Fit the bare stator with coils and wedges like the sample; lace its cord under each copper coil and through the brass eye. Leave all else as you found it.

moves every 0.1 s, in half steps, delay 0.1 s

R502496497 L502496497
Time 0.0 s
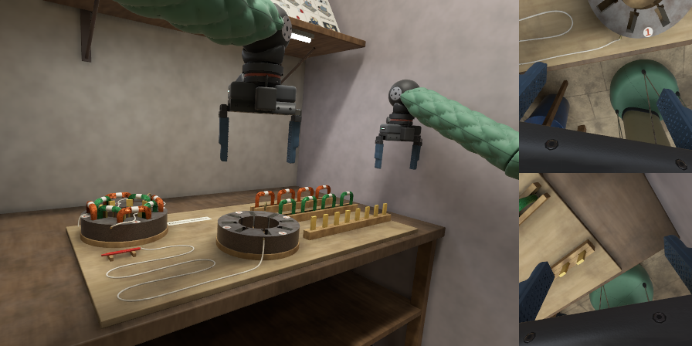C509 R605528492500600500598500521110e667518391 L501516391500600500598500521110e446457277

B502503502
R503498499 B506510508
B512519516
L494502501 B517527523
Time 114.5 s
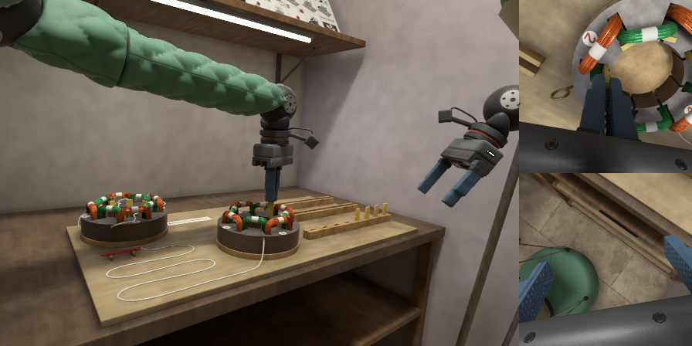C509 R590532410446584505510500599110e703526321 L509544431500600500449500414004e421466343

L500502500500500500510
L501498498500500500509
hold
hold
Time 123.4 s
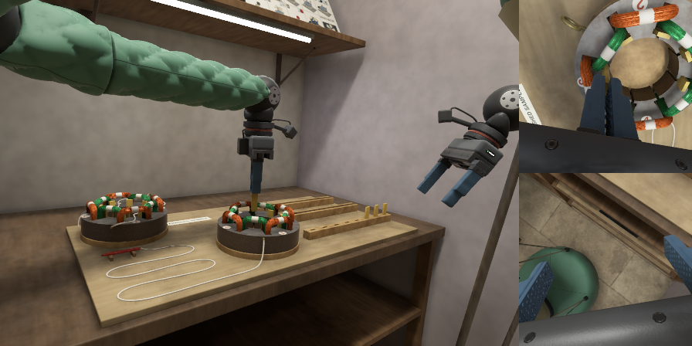C509 R590532410446584505510500599110e703526321 L500540432500600500524500403004e421473335

L502514494
L501516496
L501516498
L501512498
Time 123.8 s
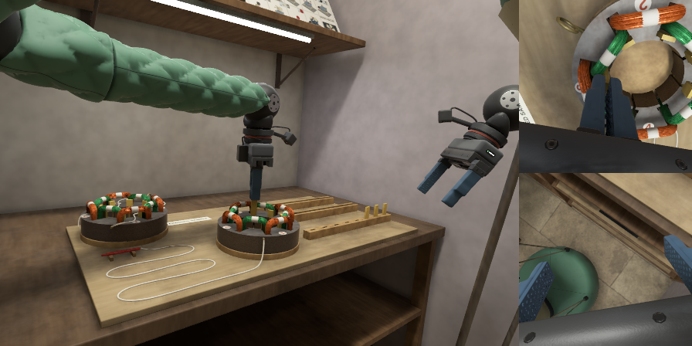C509 R590532410446584505510500599110e703526321 L500544432500600501524501403004e422475334

L501502498500500500510
L501498498500500500509
hold
hold
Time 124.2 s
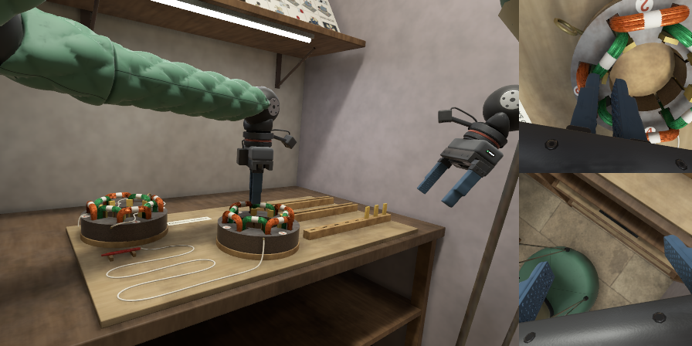C509 R590532410446584505510500599110e703526321 L500545432500600500524500403013e422476334

hold
hold
L514484504500498500509
L531474511500494500500
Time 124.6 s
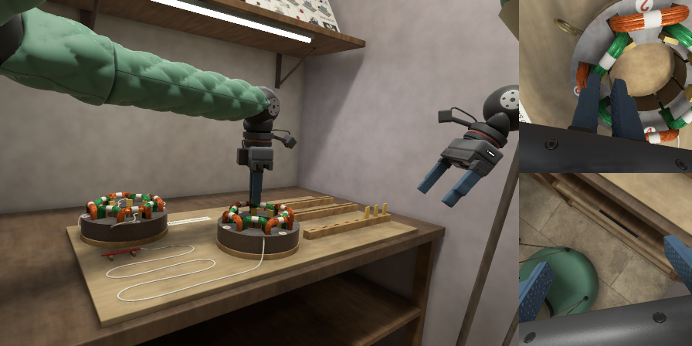C509 R590532410446584505510500599110e703526321 L500545432500600500524500403013e422476334

L558480522500492500500
L579492529500490500500
L590498534500488500500
L597500539500486500500e565526572
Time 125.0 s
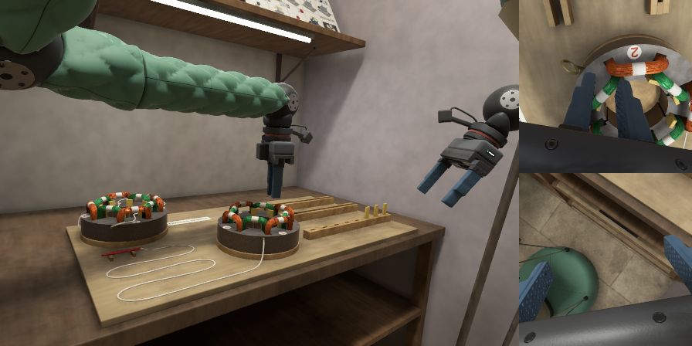C509 R590532410446584505510500599110e703526321 L514542438500600500530500405022e428478342

L598500537500486500500
L596500536500486500500
L597500534500486500500
L596498536502486501500
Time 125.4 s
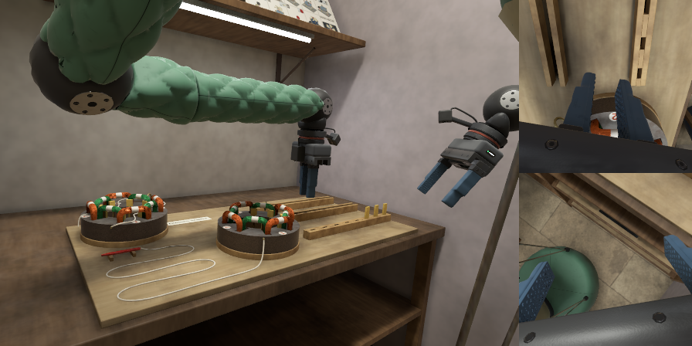C509 R591532410446584505510500599110e703527321 L535543447500600499541500409022e443484357

L594500536503486499500
L594500536501486498500
L592500535500486500500
L593500534500488500500e584508554
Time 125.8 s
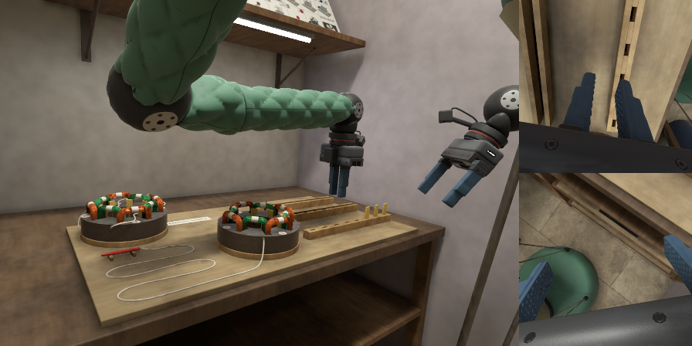C509 R591532410446584505510500599110e703527321 L556543455500600500550500413022e460489369

L587504532503488499500e580506546
L576506530503488499500e574506537
L559512520500492500500
L539514514500494500500
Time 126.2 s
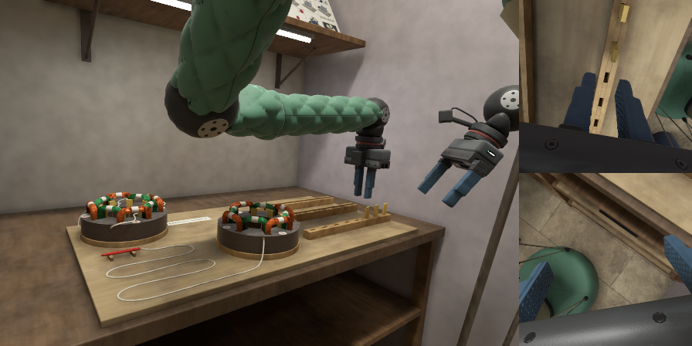C509 R591532410446584505510500599110e703526321 L574545463500600500558500418022e477491379

L518508505
hold
hold
hold
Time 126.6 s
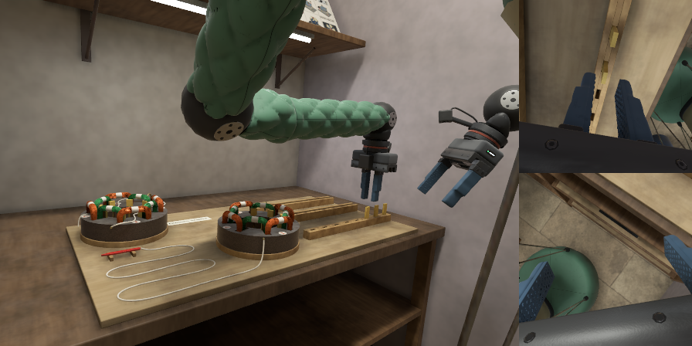C509 R591532410446584505510500599110e703527321 L578547464500600500559500419022e483492381

hold
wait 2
L497498498
hold
hold
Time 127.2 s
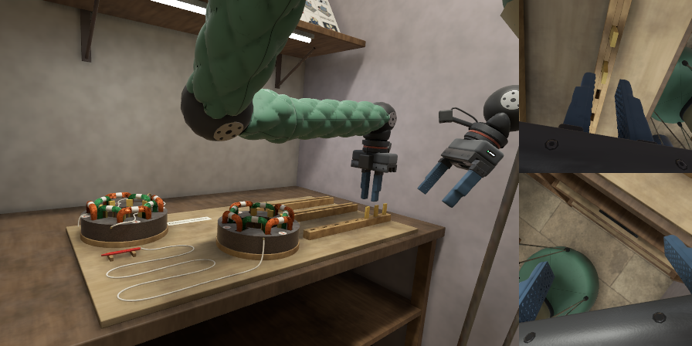C509 R591532410446584505510501599110e703526321 L578547464500600500559500419022e483492381

hold
L498510496
L496524495
L498526496
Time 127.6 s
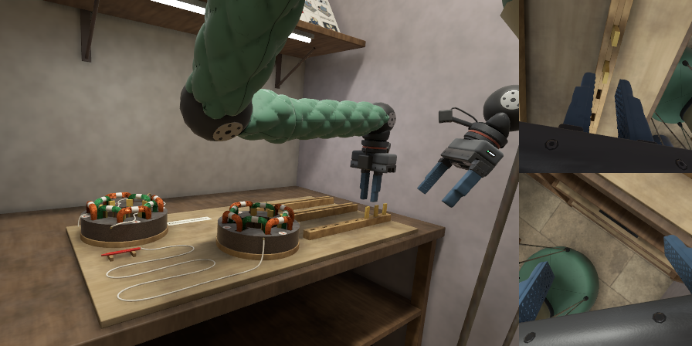C509 R591532410446584505510500599110e703526321 L578548464500600500559500419022e483492381

L499518497
L499510497
hold
L498498499
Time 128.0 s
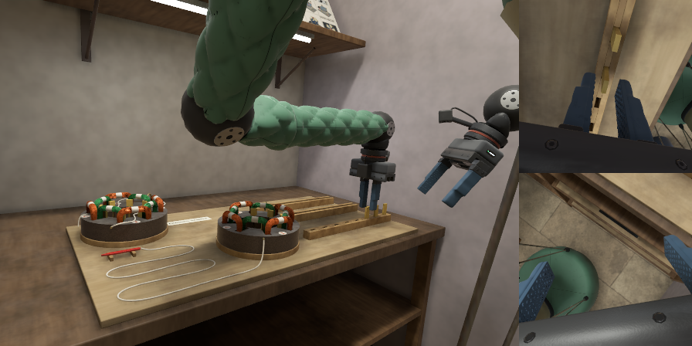C509 R591532410446584505510500599110e703526321 L578553464500600500559500419022e483494380

L498498499501500498478
hold
hold
hold
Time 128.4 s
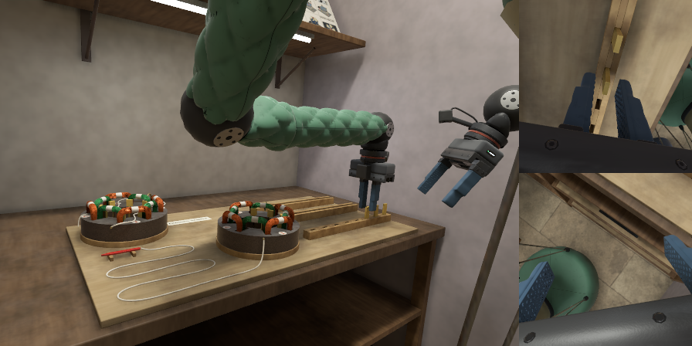C509 R591532410446584505510500599110e703526321 L577554464500600500559500419015e483494380

L499496497
hold
hold
L499476497
L499452497
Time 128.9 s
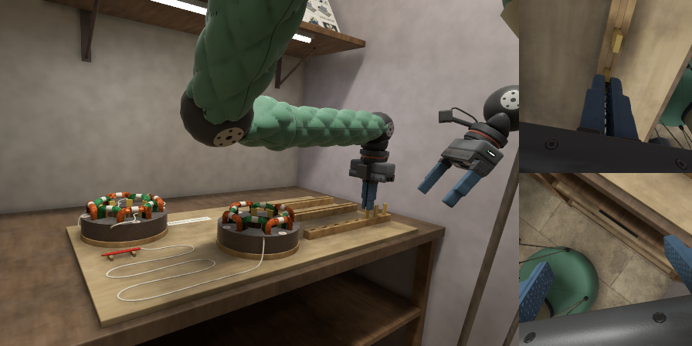C509 R591532410446584505510500599110e703526321 L577553464500600500559500419004e483494380

L498428496500498500500
L494418494500496500500
L474418485500492500500
L447432474500488500500
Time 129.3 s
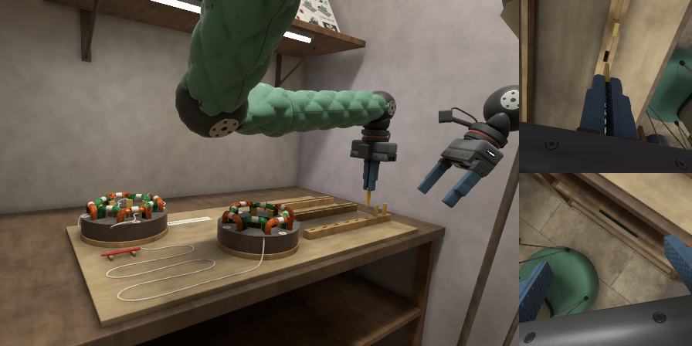C509 R591532410446584505510501600110e703526321 L576538463500600501561500421004e481491381

L421460464500488500500e434490470
L402484456500488500500e422496455
L394496453497488501500e420500444
L397500452497486501500e425500440
